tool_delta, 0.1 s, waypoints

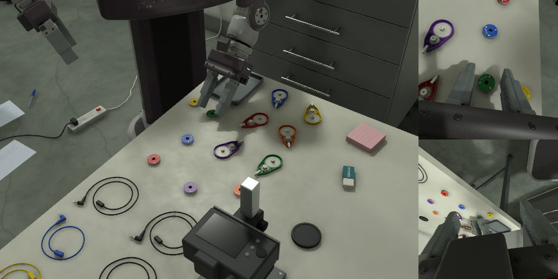R -327 606 939, 43 90 -12, -27 26 93, 94. L -25 746 901, -43 71 -56, -79 1 61, 40. Camera 777, -3 69 73, 100 4 0

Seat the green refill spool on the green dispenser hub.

R499500500500500500500 L495501504500501500500
